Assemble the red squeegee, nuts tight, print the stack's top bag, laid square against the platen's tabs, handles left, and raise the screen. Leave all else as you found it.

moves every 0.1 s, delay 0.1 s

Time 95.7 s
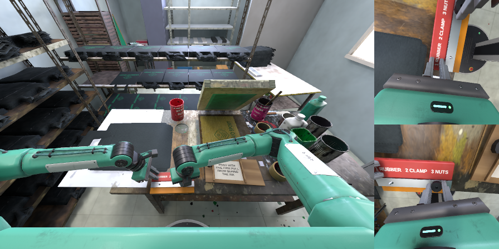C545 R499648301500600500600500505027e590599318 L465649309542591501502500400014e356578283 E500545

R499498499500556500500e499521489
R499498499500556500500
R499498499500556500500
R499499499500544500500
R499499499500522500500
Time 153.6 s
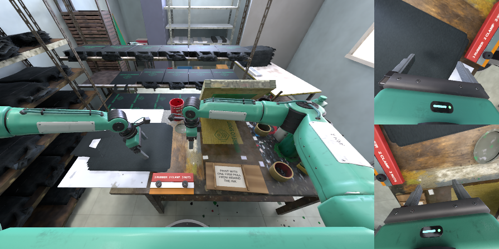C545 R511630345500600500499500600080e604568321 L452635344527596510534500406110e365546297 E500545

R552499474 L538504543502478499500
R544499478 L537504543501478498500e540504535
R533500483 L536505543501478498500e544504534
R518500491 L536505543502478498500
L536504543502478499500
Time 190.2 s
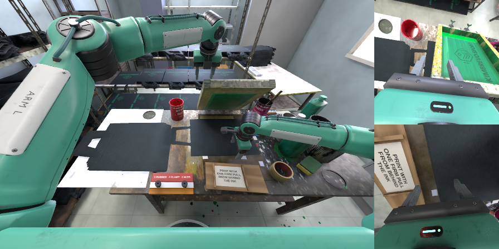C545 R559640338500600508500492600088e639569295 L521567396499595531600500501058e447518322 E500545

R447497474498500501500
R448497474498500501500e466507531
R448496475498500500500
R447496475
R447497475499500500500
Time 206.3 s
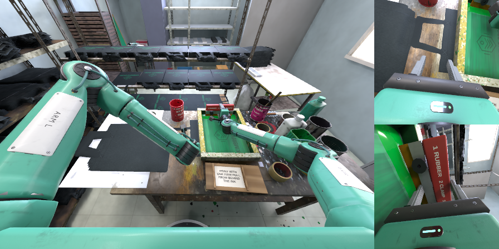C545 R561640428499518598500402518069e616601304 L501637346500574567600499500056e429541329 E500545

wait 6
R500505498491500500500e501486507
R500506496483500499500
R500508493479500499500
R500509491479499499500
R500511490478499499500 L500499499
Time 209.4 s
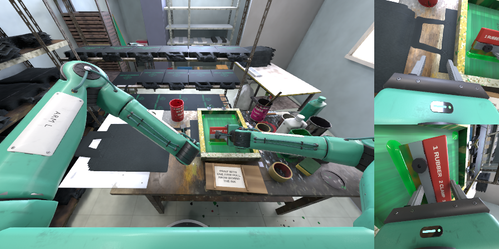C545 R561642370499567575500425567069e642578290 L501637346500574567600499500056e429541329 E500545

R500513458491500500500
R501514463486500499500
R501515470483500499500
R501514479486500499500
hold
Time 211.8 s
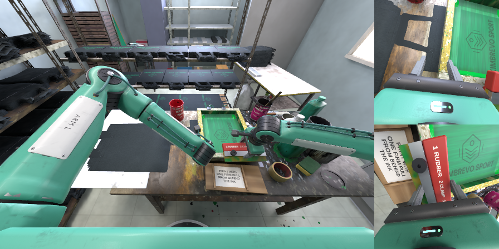C545 R574632330499598519499481598069e653562274 L519640347499574567600501501056e445547330 E500545

R518504452486500499500 L510517508
R514502463490500499500 L502518509
R508501479494500500500 L499520509
R503500491 L499518508
L499511505e503507500
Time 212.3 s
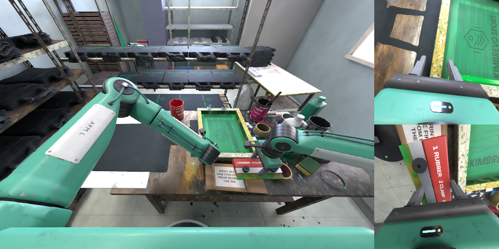C545 R580634315499600504499496600069e657562264 L522650352499574567600501501056e448555330 E500545

hold
hold
L499499498500500500460
L499499499500500500460
L499499499500500500460
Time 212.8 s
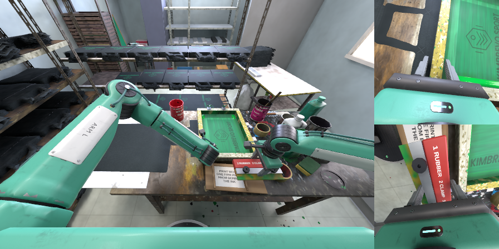C545 R580635315499600504499496600069e657562264 L522651352500574567600500500028e449555330 E500545

L497499499500500500472
hold
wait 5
L497489500498500500500
L497478501495500500500
L497467503493499500500e486476500
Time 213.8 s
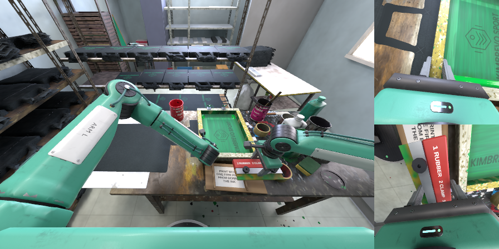C545 R580635314499600504499496600069e657562264 L522647352500577564600500500028e446552330 E500545

L497461505493499500500e488471498
L497454509492499500500e484469497
R496498498 L497449512491499500500e483470496
R483498497 L496447516491499500500e484473496
R469500496 L496448519491499500500e486476495
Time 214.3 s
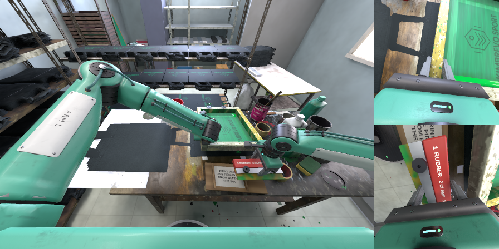C545 R578635314499600504499496600069e656562266 L522625357500588548600500500028e437537328 E500545

R455501495 L496450522491499500500
R447502494499500500500 L496450525490499501500
R442502494e465508557 L496452529490499500500
R442502494499501500500 L496454531491499500500
R443502494 L496456534491499500500
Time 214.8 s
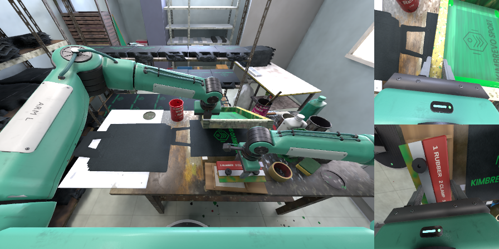C545 R554637312500600503500497600069e641567293 L522604368500596529600500500028e434531327 E500545

R443502493 L496458537491499500500
R443502493 L496461539490500500500
R443502494499500500500e446511541 L496465540491499500500e533501499
R443502494e445510536 L496472535493499500500e536501498
R443502494e443510531 L495479528495500500500
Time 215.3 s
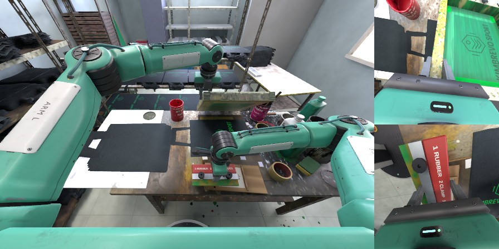C545 R525639309500600502501498600069e613574316 L522584386500600509600500500028e448531326 E500545

R443502494e443511526 L495488516
R443502494e443511521 L495495507
R442502494499500500500e443510517
R444502494
R453502495
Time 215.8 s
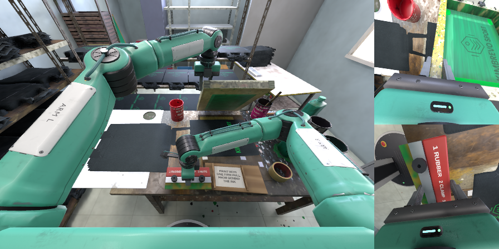C545 R496641306500600501501499600069e582579326 L523581391500600504600500500028e454532326 E500545

R464501496
R480500498
hold
R499498499
hold
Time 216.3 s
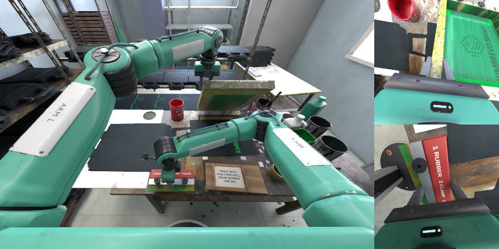C545 R483642305500600500501500600069e572581327 L523580391500600504600500500028e454532326 E500545

R499498499500501500500
hold
hold
R499508500
R499518500
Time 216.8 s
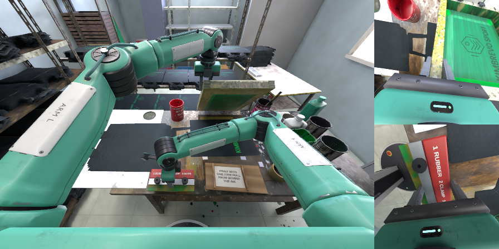C545 R483642305500600501502499600069e573582327 L523580391500600504600500500028e454532326 E500545

R499522499
R499520499
R499515499
R499509499
hold
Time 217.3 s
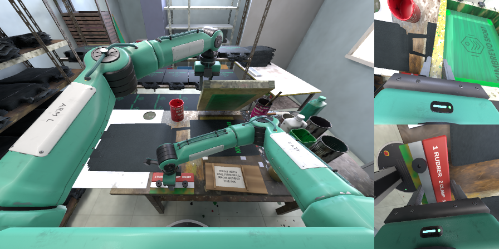C545 R484652305500600500502500600069e573587325 L523580391500600504600500500028e454532326 E500545

hold
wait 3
R499499499500500500510 L495498502502499500530
R499499499500500500509
L496499501501500500500
L499499498
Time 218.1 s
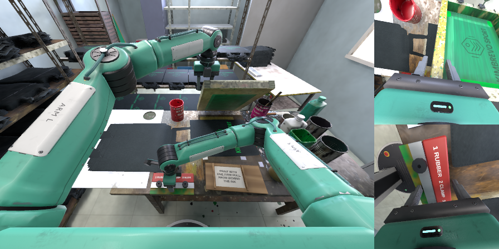C545 R484653305499600500502500600078e573587325 L522580392500600505600500501058e453532326 E500545

hold
R501489499 L500489503506500500500
R501475499 L499476511514500500500
R511464499e513477505 L492467515519500500500
R526463498 L481465515519500500500
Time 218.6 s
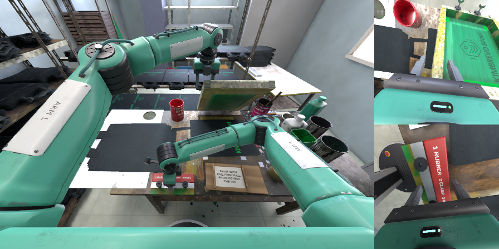C545 R484646305499600500502500600078e575582326 L522574395500598518600500500058e449526324 E500545

R542472500 L465473512514500500500e461481495
R552486500 L452486506508500500540e452488496
R557495499 L445499503503501500540e448497497
R558497499 L445507503501501500540e451505497
R558497499 L449518506501503500531e457512498
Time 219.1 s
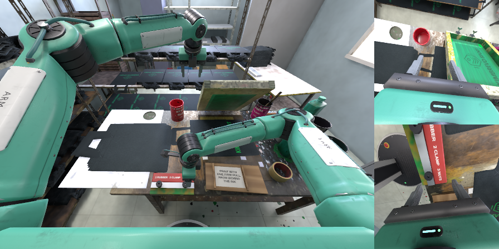C545 R509637305499600501502499600078e603575321 L500567400500594535600500500090e425520322 E500545

R558498498 L456529508500505500500e464519500
R558498498 L461537510500506500500e469523501
R558497499 L464540511500506500500e474524501
R557497499 L464541511500507500500e476527501
R557497499 L464540511500507500500e478527500
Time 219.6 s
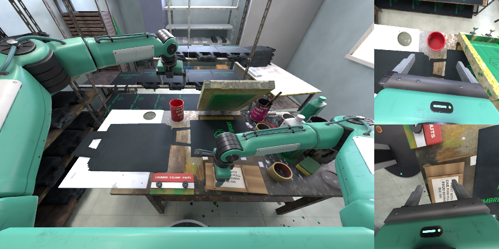C545 R539636305499600501502499600078e634569300 L478584405503593535600500491110e407531321 E500545

R557497499 L464540511500506500500e479528499
R557497499499500499500 L464540511500506500500e483527500
R551497499 L464541512500506500500e485526499
R541498499 L464541512500506500500e487527499
R525498499 L463541511500506500500e487528498
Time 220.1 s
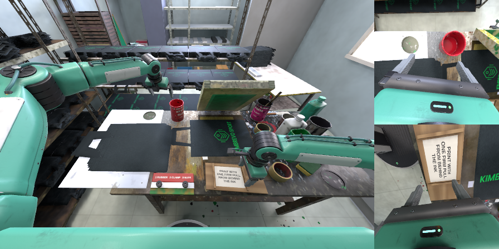C545 R567634305499600500501500600078e655563272 L460606412507594534598500479110e397544320 E500545

L463541511500507500500e490526498
R500499500 L463541512500507500500
R499499500 L464541512500506500500
L465540511500506500500
L465539510500506500500
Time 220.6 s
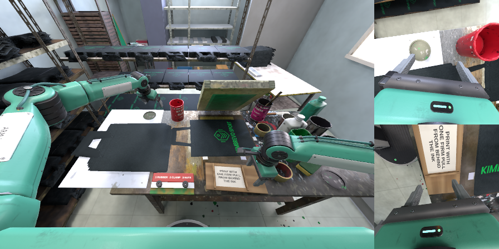C545 R572634305500600500501500600078e656563268 L439630419511594532594500466110e392558319 E500545

L468535509500505500500
L474529508500504500500
L484518505501503500500e507512503
hold
L499498499
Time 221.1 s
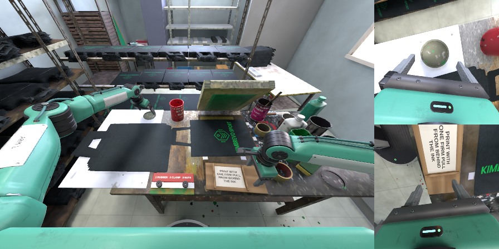C545 R572634305500600500501500600078e656563268 L428643423514594532592500460110e393567319 E500545

L500498498
hold
hold
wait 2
L500498498
hold
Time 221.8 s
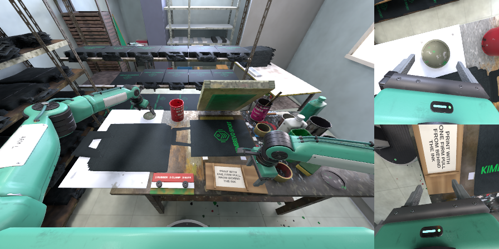C545 R572634305500600500501500600078e656563269 L428642422514594532592500460110e393567319 E500545

hold
hold
L502507504
L503514510499500500500
L505520511
L503520510
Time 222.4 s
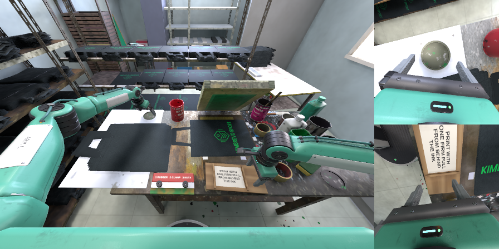C545 R572634305500600500501500600078e656563269 L429648426514594531592500460110e400571321 E500545

L501517505
L500513501
L500510499
L500508498
hold
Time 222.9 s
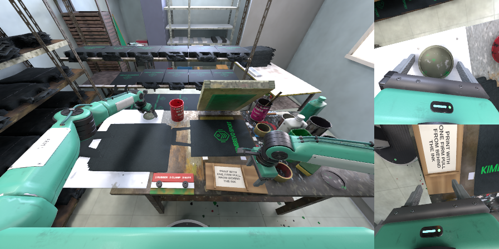C545 R572634305500600500501500600078e656563269 L430655428514594531592500460110e405576323 E500545

L500502498
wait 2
L500501498
L500500498500500500497
hold
L500500499500500500497
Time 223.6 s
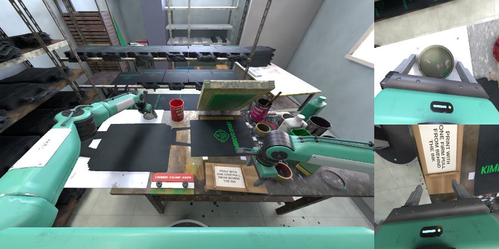C545 R572634305500600500501500600078e656563269 L430655428514594531592500460107e405576323 E500545

hold
L499500499500500500497
hold
L500500498500500500497
hold
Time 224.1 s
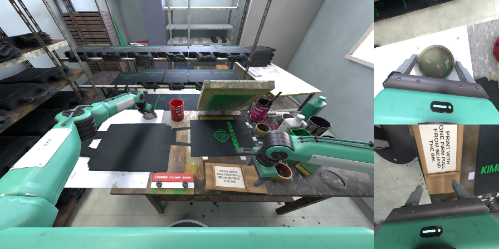C545 R572634305500600500501500600078e656563269 L430655428514594531592500460099e405576323 E500545

L500500499500500500497
hold
L500500499500500500497
hold
L500500498500500500497
hold
L500500498500500500497
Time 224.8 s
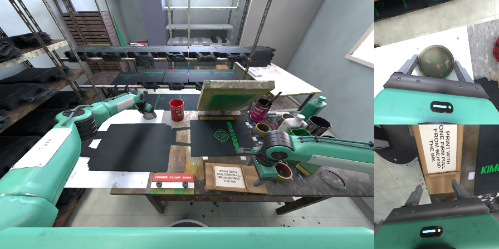C545 R572634305500600500501500600078e656563269 L430655428513594531592500460095e405576323 E500545

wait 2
L500489497
L501479495
L506476485e480481496
L513484471e471480490
L518491460e468482487
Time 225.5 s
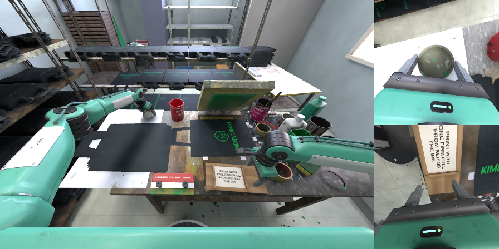C545 R572634305500600500501500600078e656563268 L432648424513594531592500460095e396569320 E500545

L522496455e472485487
L528498456
L533498460
L539498466
L542500471e509495506
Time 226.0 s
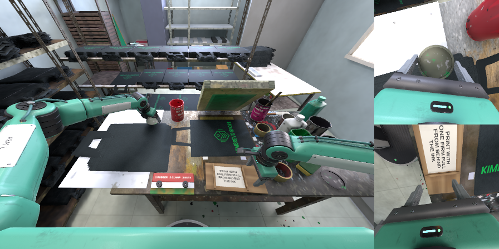C545 R572634305500600500501500600078e656563269 L446646403513594531592500460095e386563315 E500545

L546500476e517495510
L547499480e522497512
L550499486e528500514
L550502492e534505516
L550502499e538507516
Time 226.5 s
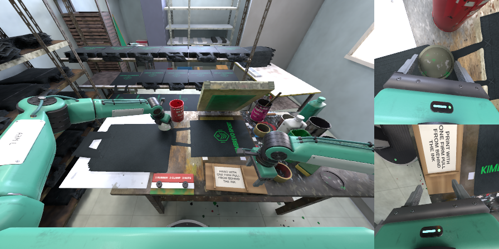C545 R572635305500600500501500600078e656564269 L471648393513594531592500460095e398562322 E500545

L548502504e539508514
R499499499 L538506504e535510511
L526512502e527511507
L512514501
L503514500
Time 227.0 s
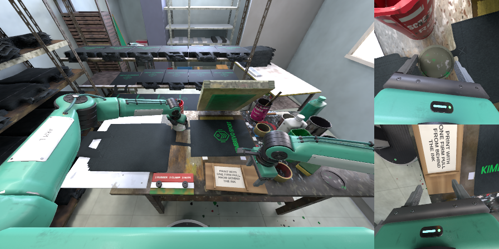C545 R572635305500600500501500600078e656563269 L490651395513594531592500460095e413566327 E500545

L499510500
L499507498
hold
L499500499
hold
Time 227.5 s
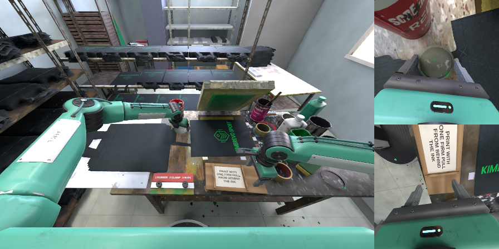C545 R572635305500600500501500600078e656563269 L491656395513594531592500460095e414568327 E500545

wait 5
L498499499
hold
hold
hold
L500499499500500500512
hold
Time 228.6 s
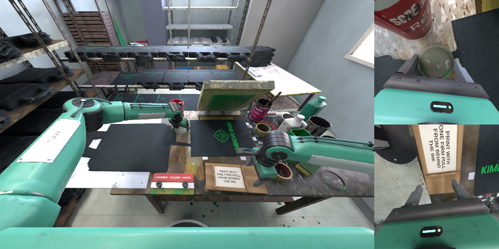C545 R572635305500600500501500600078e656563269 L490656395513594531592500460095e414568327 E500545

hold
hold
L498492497
L496480492
L492467487e483480497
L487458481e476471494
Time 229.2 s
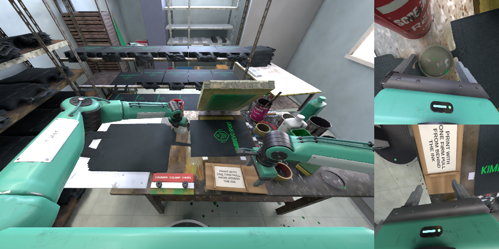C545 R572635305500600500501500600078e656563269 L490651393513594531592500460107e410564326 E500545

L483453476
L480453474
L478457473
L477456474e470473484
L479461476
